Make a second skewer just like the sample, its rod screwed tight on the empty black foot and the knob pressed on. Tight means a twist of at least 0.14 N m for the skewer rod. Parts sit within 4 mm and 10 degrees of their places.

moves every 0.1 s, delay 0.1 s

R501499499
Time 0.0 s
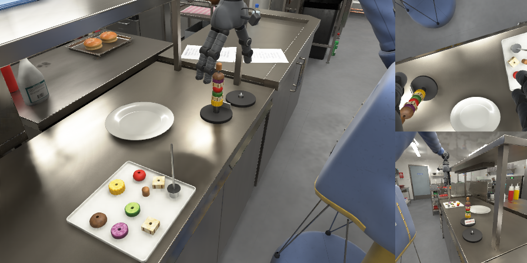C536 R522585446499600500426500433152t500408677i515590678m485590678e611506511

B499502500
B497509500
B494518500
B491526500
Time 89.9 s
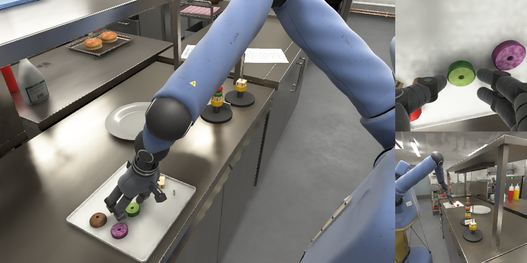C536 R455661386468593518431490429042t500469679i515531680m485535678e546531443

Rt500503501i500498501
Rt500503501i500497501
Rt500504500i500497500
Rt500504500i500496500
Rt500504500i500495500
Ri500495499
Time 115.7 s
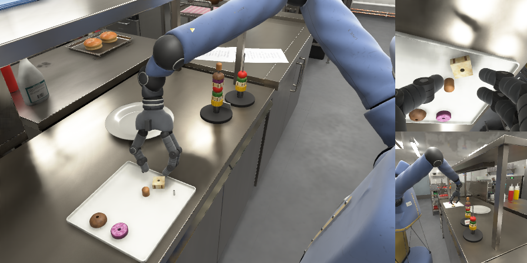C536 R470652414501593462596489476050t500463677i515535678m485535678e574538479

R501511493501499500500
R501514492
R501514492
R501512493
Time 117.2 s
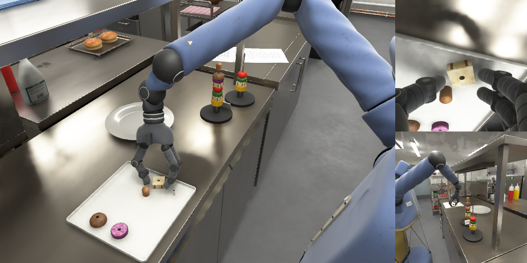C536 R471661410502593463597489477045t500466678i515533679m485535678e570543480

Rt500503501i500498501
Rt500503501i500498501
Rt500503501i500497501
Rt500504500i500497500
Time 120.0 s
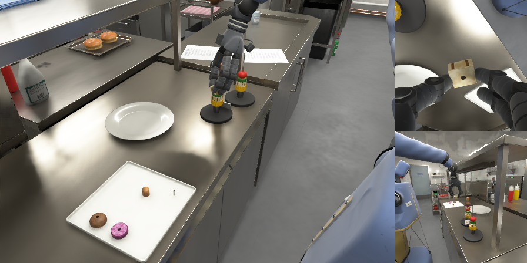C536 R520610476467593482522489403033t500476679i515528681m485535678e660536496

R525477538501519499500e530501496
R524480539501519499500e527502495
R523483541501519499500e523503496
R521485543501519499500e519503497
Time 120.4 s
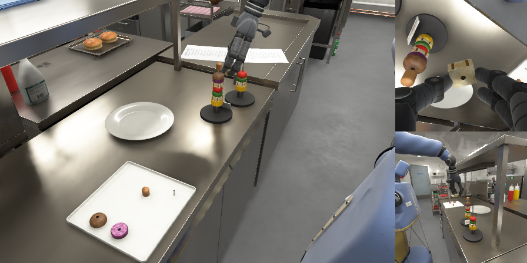C536 R532601496463592493491488401033t500476679i515528681m485535678e672537494

R519488543501518499500e515503498
R517491545501519499500e512504499
R516494547501519499500e509504500
R515497548501519499500e506504501
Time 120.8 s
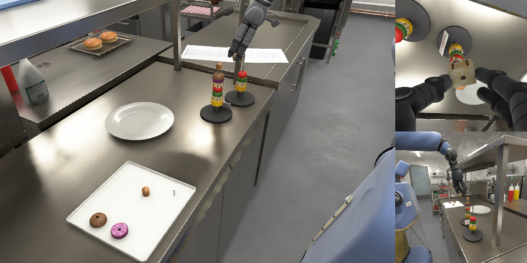C536 R540598514462593501467488406033t500476679i515528681m485535678e678539493

R513499549501519499500e503504502
R512499548501519499500e500503502
R511499545502518499500e498503502
R510499540502516499500e497503503
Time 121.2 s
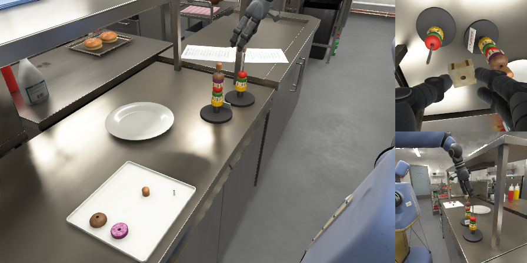C536 R546598535464593511443487419033t500476679i515528681m485535678e679540494

R508499529502511499500e497502503
R504499518501507500500e498501502
R501499508501504500500
hold
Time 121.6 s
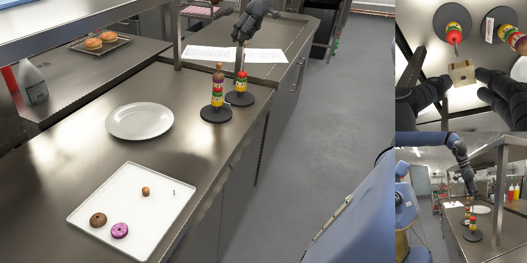C536 R549599545466593515433488426033t500476679i515528681m485535678e678540494

hold
hold
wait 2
R500497498
hold
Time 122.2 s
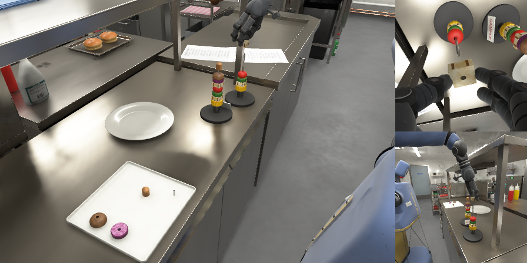C536 R549599545466593516433488426033t500476679i515528681m485535678e678540494

hold
hold
R503506497
R506513496
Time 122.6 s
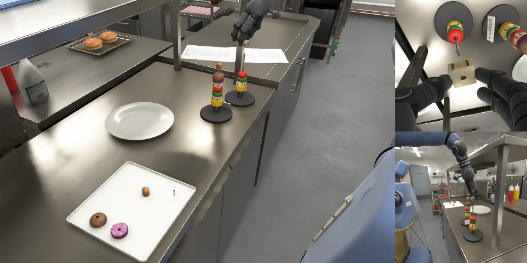C536 R549600545466593516433489426033t500476679i515528681m485535678e678540495

R505516497
R502516499
R500516498
R500515498
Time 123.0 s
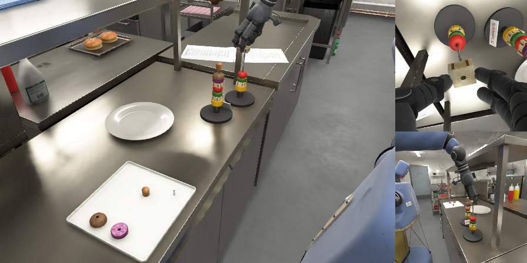C536 R550607544466593516433489426033t500476679i515528681m485535678e681545497

R500520498e504511505
R500528498e505514506
R500533499e505517508
R500532499e505518509
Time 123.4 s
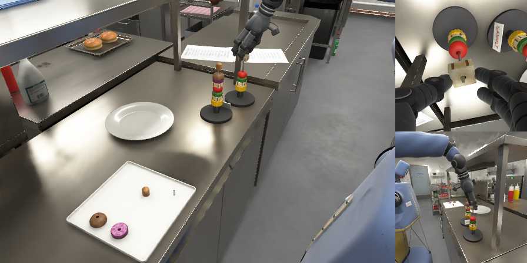C536 R550617544467593516433489427033t500476679i515528681m485535678e682549499

R500524498e504515507
R500515498500500501500e505511504
R500506498e502507503
hold
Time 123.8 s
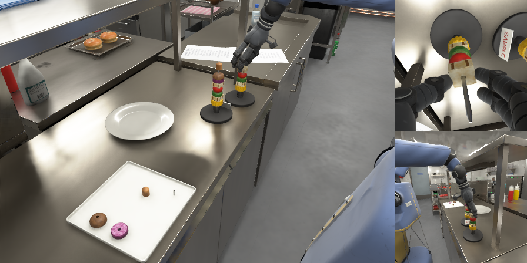C536 R550627544466593516433488427033t500476679i515528681m485535678e684553501

hold
hold
R500499499500500500500t500501500i500497499m500503501
Rt500483505i500513503m500516504
Rt500458505i500532503m500535504
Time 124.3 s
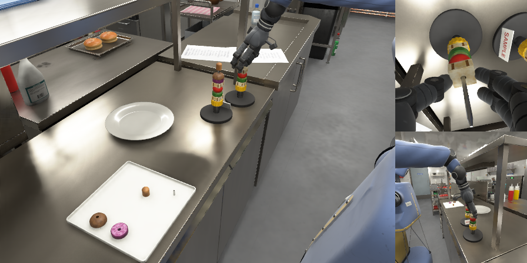C536 R550627544466593516433488426049t500468683i515534683m485544681e684553501

Rt500441498i500553499m500542500
Rt500450493i500545495m500539496
Rt500470492i500532493
Rt500487495i500516495m500512497
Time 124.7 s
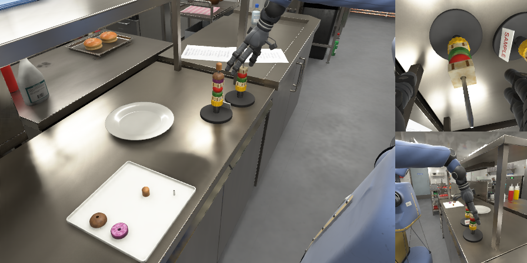C536 R550627544466593516433488426150t500413679i515583680m485587679e684553501

Rt500495498i500508498
hold
R504497494t500508500i500491500m500492500
R512494487t500512500i500488500m500489500
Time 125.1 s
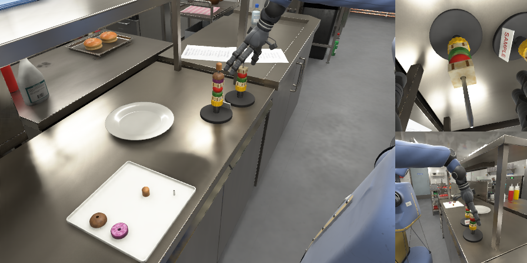C536 R552627543466593516433488427150t500413677i515585679m485585679e684554501

R519491476500499500500t500511500i500489500m500489500
R520490464500498499500t500509499i500490499m500490499e523504493
R509494456499495498500t500507499i500489499m500490499e512499494
R489499453499492498500t500507500i500489500m500490500e493494499
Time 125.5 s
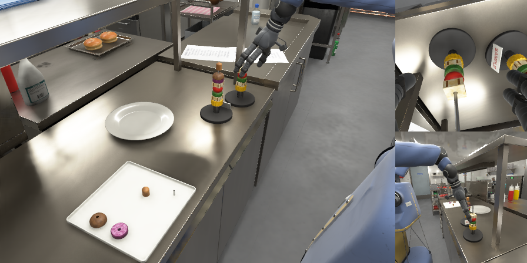C536 R558624530466593515436489424126t500424677i515572678m485573678e692554498

R474504453499490497500t500506500i500488500m500489500e480489502
R469506454498489497500t500507500i500487500m500488500e474487503
R470506453498489498500t500508500i500488500m500489500e472488503
R471505453499489498500t500508500i500488500m500489500e471488503
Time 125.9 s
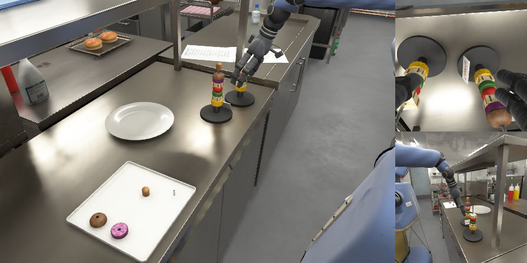C536 R545627511468594509447490416104t500432677i515558678m485559678e681548498

R471505453499489498500t500508500i500488498m500488500e469488503
R470506453499489498500t500509500i500488494m500488497e467489503
R470506453499490498500t500509500i500488488m500488491e465489502
R470506453499490498500t500510500i500488484m500488485e464490501
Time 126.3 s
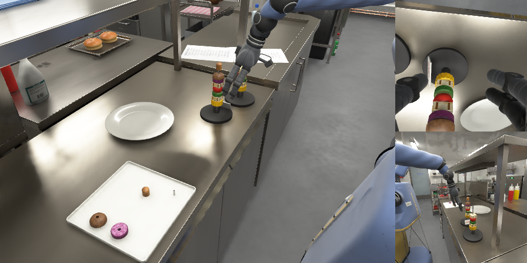C536 R531631489471596503462492408074t500444677i515540669m485542672e666541499

R470506453499489498500t500509500i500496492m500490485e462490499
R470505454499489498500t500512493i500496494m500496493e461491499
R470505453499489498500t500512488m500498496e459491498
R470506453499489499500t500512484e458491496
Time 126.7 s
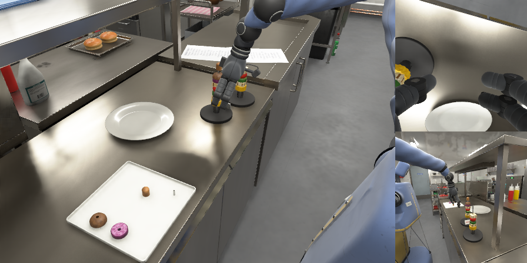C536 R518633469474597498477492403052t500459668i515534661m485535661e647535497

R470506454499490498500t500508494i500498499m500498498e457491494
R471506454500490498500t500503503i500496498m500496498e455494493
R470505453500489498500t500498504i500500499m500500499e454495492
R470505453500489499500t500500494i500501500m500501500e454495490
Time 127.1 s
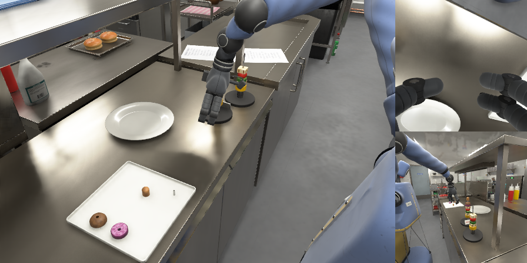C536 R504636450478598495492493401047t500463666i515532659m485532659e626530493

R470506454500490499500t500501495i500500501m500499500e453495488
R471506454500490498500t500500496i500501501m500501501e453496485
R471505453500490498500t500500498e453497483
R470506453500490499500e453499481
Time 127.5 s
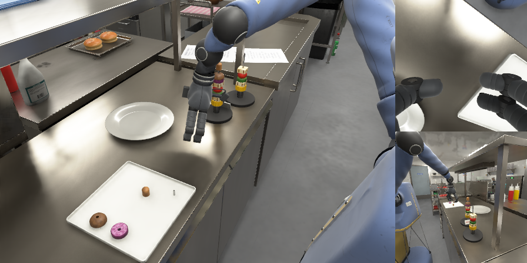C536 R493639433482598493505494400047t500464660i515533660m485533660e604527485

R471506454500489499500t500501498i500501500e453499479
R471506454501489499500e453500477
R471505454501490499500e453500474
R470506454501490498500e454501472
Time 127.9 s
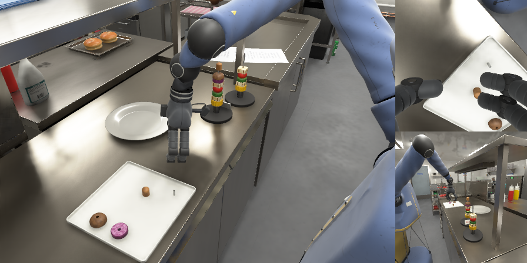C536 R480642414486599492521495402046t500465659i515534660m485534660e583525474

R470506453501490499500e455502469
R471506453501490499500e457503468
R471506454501490499500e458504465
R470506454501490499500e460504463
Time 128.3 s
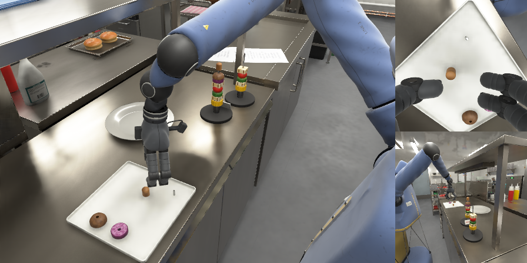C536 R465646392491599492537496407046t500465659i515534660m485534660e564526459

R471506454501490499500e461505461
R471506454501490499500e463505459
R473510456501491499500
R477517463501492500500
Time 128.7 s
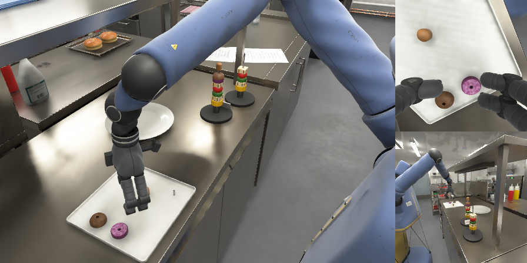C536 R454649375494600493548496412046t500465659i515534660m485534660e547527441

R484521475501494501500
R493520488
R499514497
hold
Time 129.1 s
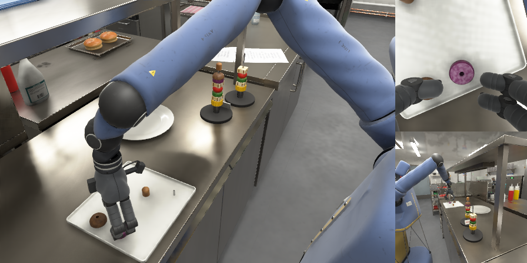C536 R449657368495600493553497415046t500465659i515534660m485534660e540533435

hold
hold
hold
hold
R501500500
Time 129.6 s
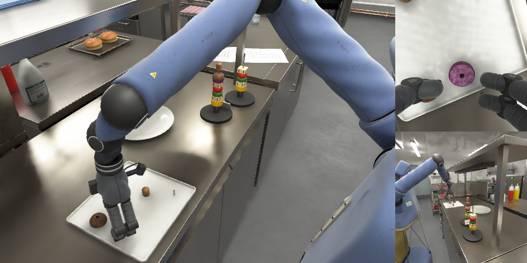C536 R449657368494600493553497415046t500465659i515534660m485534660e540533436

R502500501
hold
hold
hold
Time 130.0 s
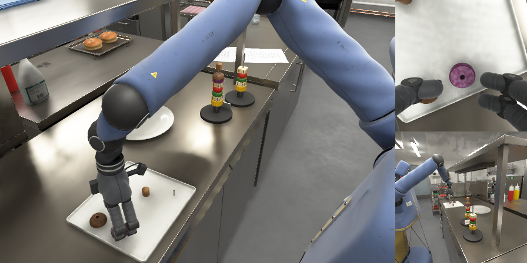C536 R450658369494600493553497415046t500465659i515534660m485534660e540533436

R501505499
R501511499
R500514498
R500513498e494507499
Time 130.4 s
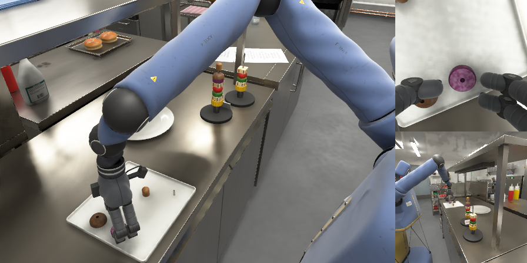C536 R450662369494600493553497415046t500465659i515534660m485534660e538535437

R500512498
R500509498500500500500
R501505499
hold
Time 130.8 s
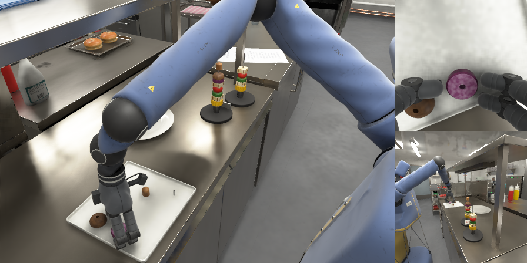C536 R450666368494600493553497415046t500465659i515534660m485534660e537537436

hold
hold
R500499499t500504500i500495500m500495500
hold
Rt500504500i500495500m500495500
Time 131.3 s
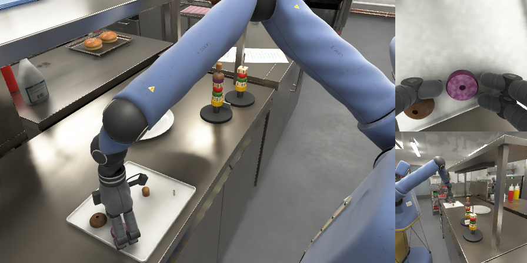C536 R450666368494600493553497415042t500467659i515532660m485532660e537537436

Rt500505500i500495500m500495500
Ri500495500m500495500
Rt500504500i500495500m500495500
Rt500498500i500500499m500495500
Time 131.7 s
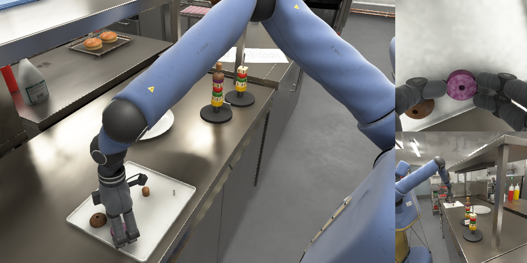C536 R450666368494600493553497415033t500471659i515527661m485525661e537537436

Rt500500499i500499499m500499499
Rt500502498i500497498m500498498
Ri500497499
Ri500498500m500499500
R501493500m500499500
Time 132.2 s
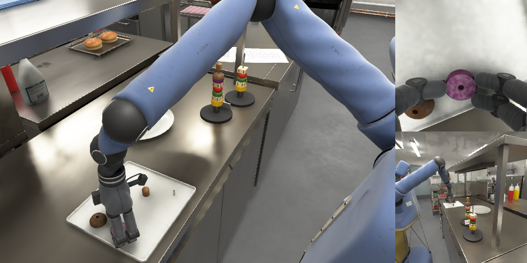C536 R450666368494600493553497415033t500470658i515526660m485525660e537537436

R501482500t500503499i500497499m500498499
R506473507500502500500
R513470517500503500500m500497499
R521472529500505500500e529483525
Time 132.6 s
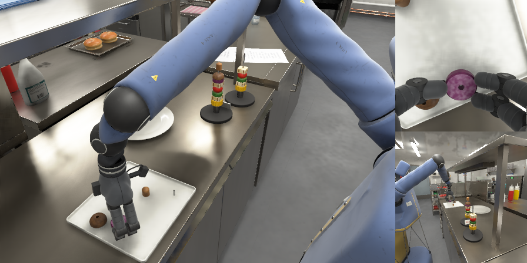C536 R453655374494600493550497413032t500471658i515526660m485525660e542532439

R526478537500507500500t500503499e533485531
R529482541500508500500e535489535
R529484541500507500500t500504499i500496499e536492535
R529484541500507500500m500497499e537492533
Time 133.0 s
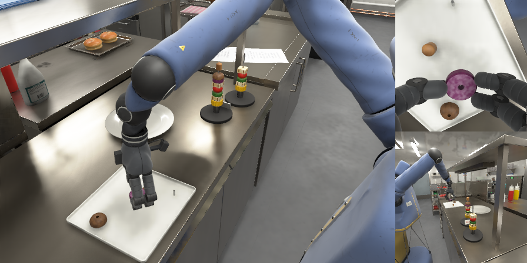C536 R466648391492599494540498408032t500471658i515526660m485525660e558526454

R529484541500508499500e538492531
R529484541500508499500t500504499e538493529
R529484541500507499500m500496498e539494527
R528484540500507500500e540495525
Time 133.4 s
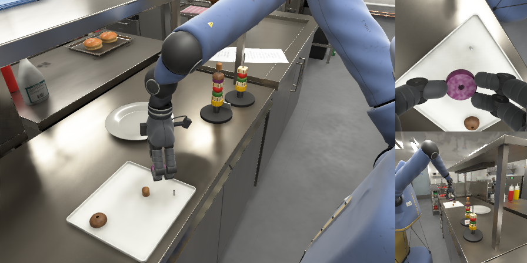C536 R477642407491599494531497405032t500471658i515526660m485525660e576523467

R528484540500507500500e541495523
R528484540501508499500e541496521
R528484540501508499500e541497519
R528484540501507500500e542497518
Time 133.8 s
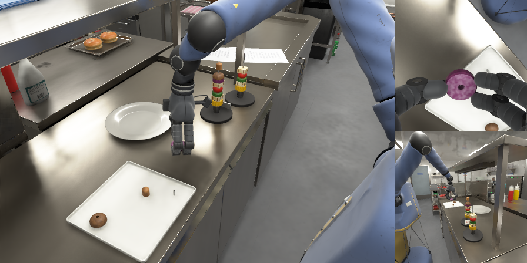C536 R490635425490599495519497402032t500471658i515526660m485525660e595521476

R528483540500507500500e543498517
R528484540500508499500e542499514
R528484540501508499500e541500512
R528484540501507500500e541500511
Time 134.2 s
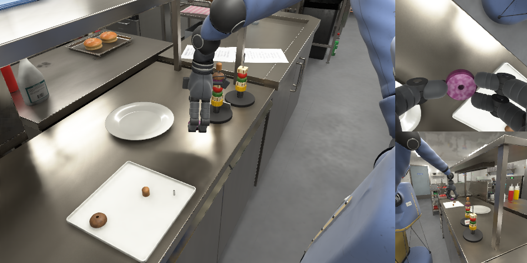C536 R504628445488599496507497400032t500471658i515526660m485525660e615520482

R528483540501507500500e542501510
R528483540501508500500e540502508
R528484540501508499500e538502506
R528483540501507499500e537502505
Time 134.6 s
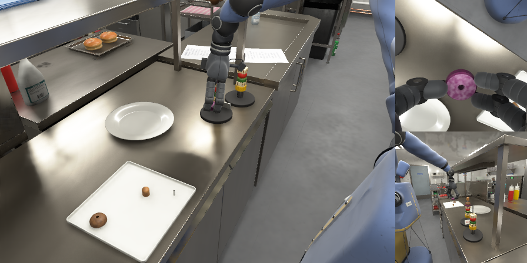C536 R517621463487599497496496400032t500471658i515526660m485525660e633521486

R528484541501507500500e536503504
R527483540501508500500e535503503
R528483540501508500500e532504502
R527484541501508499500e530504501
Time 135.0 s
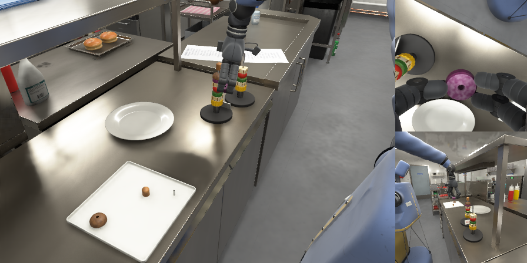C536 R528616479486599498486496401032t500471658i515526660m485525660e650523487

R526484542501508499500e527504500
R525485543501508499500e524504500
R524486543501508500500e521504500
R522487545501508500500e517504501
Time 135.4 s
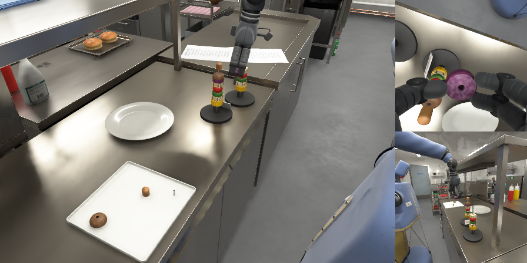C536 R539610498486599499475496403032t500471658i515526660m485525660e661525487

R520489547501508499500e511504501
R518490548502508499500e506503501
R515491548502508499500e504503502
R515491548502508499500e500503503
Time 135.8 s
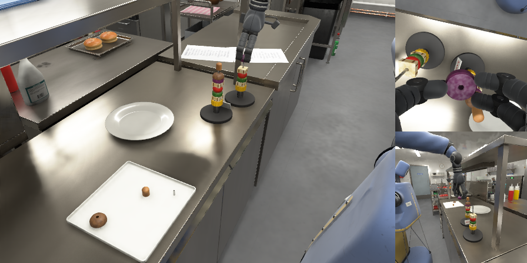C536 R548606519486599501464496407032t500471658i515526660m485525660e666526488

R514492549501508499500e497503503
R509494547501507500500e492502503
R502495544502506500500
R494496533502504499500
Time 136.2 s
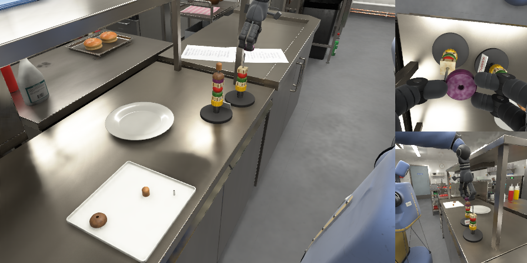C536 R552604541486599502454496411032t500471658i515526660m485525660e663527489

R486498519
R486499508
R493499502t500503499
Ri500497499m500497498
